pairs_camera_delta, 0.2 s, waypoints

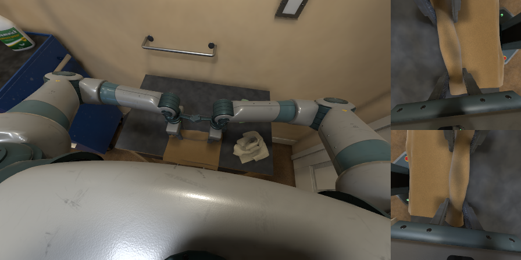R 77 37 745, -8 39 92, 18 -90 40, 40. L -73 18 753, 9 42 90, -18 90 -41, 40. Base. Camera 1470, 0 -41 -91

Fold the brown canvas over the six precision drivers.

R: position x=+1 y=+0 z=+1 grip=-3 | L: position x=+1 y=+0 z=+0 rotation rx=+0.4 ry=+0.0 rz=+0.0 grip=-3 | base forward=+0 left=+0 turn_left=+0.0
